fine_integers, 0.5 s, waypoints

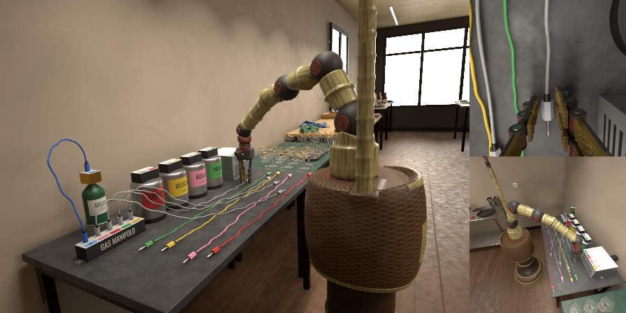R 651 -342 781, 1 0 -100, 100 -2 1, 26. Base. Camera -141 1105 1265, 50 -84 -21, -87 -50 -6
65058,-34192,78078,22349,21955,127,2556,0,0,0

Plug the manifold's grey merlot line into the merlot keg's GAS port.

65051,-34191,78086,22336,21941,128,0,1,1,0
